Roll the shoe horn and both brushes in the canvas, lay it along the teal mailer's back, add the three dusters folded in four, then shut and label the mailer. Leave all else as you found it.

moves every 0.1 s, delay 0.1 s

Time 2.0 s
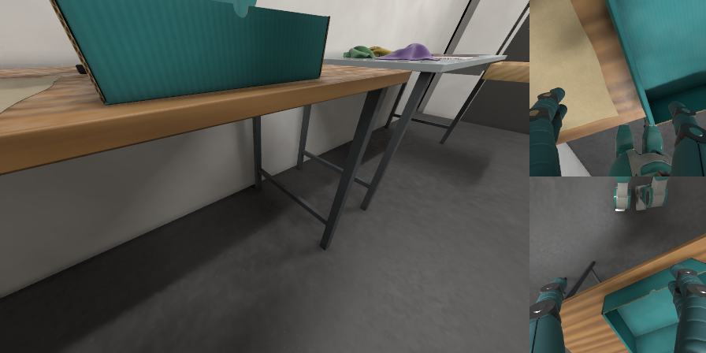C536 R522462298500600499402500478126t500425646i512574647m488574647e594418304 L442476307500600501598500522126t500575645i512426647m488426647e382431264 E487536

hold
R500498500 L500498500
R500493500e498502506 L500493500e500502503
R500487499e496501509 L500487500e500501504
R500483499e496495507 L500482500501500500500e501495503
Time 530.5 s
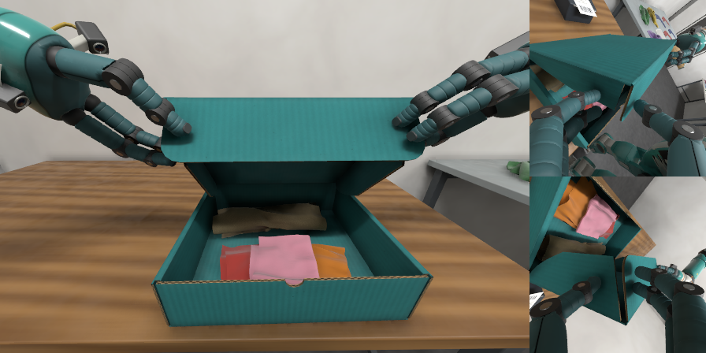C523 R545514300416553511454443432041t500470645i512529646m488526647e633456236 L475512300580557517555440441041t500529646i512470646m488472647e368477244 E500524

R499512495504499497500t500501500m500495499 L501510495505501504500i500506500
R500514493505498497500t500503500i500498500m500494499 L501511493505501504500
R500515493506498496500t500505500i500497500m500493499 L501513492506501505500
R500516493506498495500 L501514492506501505500i500506499
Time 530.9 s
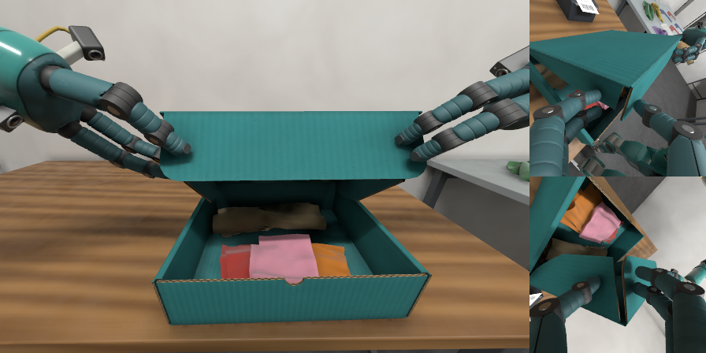C523 R545518297418555513455450426041t500470645i512529646m488526647e634456234 L474517298577560521557448437040t500529646i512471647m488472647e368477243 E500524

R500516494506498495500t500504499i500499500 L501514493506502505500
R500517494506498496500t500501499i500501500m500494499 L501515494506502505500
R500517494505498496500i500502500m500495499 L501515494506501505500e500500501
R499517494505499495500t500499500m500496499 L501515494506501506500i500505498
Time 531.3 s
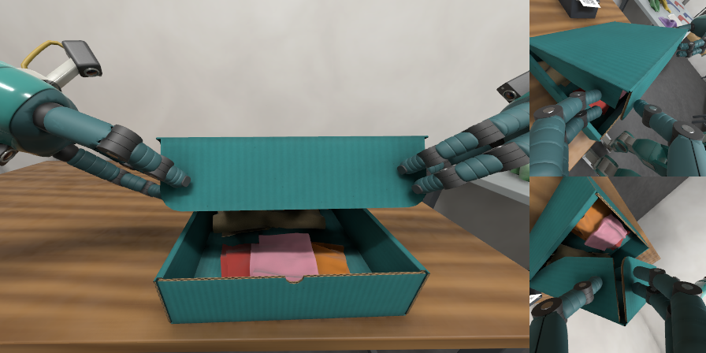C523 R545524294421559515454459421038t500472645i512527646m488525647e634457234 L474523295574563525559457432040t500529646i512472647m488472647e368477243 E500524

R499516495506499495500t500499501i500502500m500497500 L500515495506501506500
R499515496506499495500t500498501m500498500 L501514496506501505500
R500515497505499496500 L501513496505500504500
R500513498504499496500i500501500 L501511497504500504500
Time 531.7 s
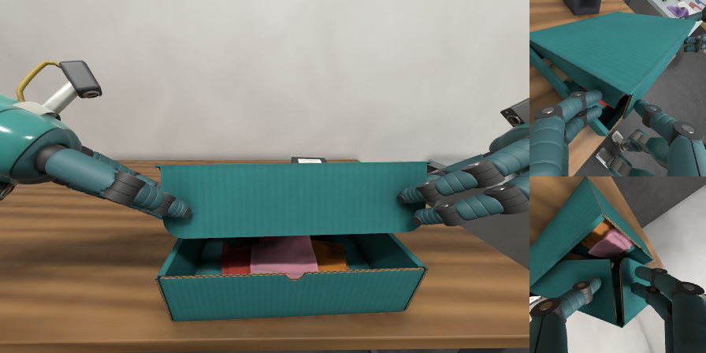C523 R545531291425563519453470417041t500469645i512530646m488524646e635458234 L474530292568567530562470428040t500529646i512472646m488472647e368480243 E500524

R499511499503499497500 L500509499503501503500
R499508500502499498500 L500507499503501502500
R499506499502499498500t500502500 L501506499i500504500
R500505500t500503499i500499500m500497499 L501504499501501501500
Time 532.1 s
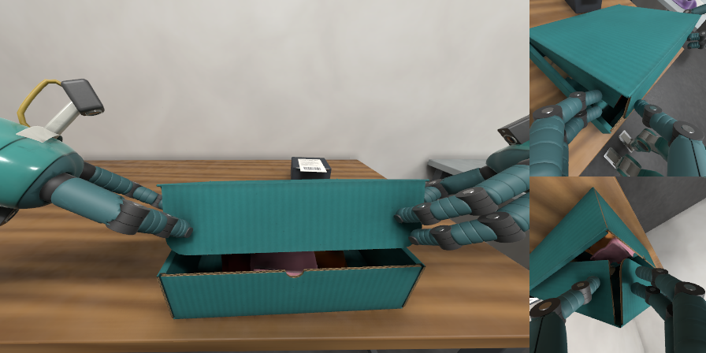C523 R545535291427565521454475415042t500468646i512530646m488524646e634458235 L474534292565568533563475426040t500530646i512472646m488472647e368483243 E500524

Rm500496499
Ri500498500
hold
L501501501500500500500
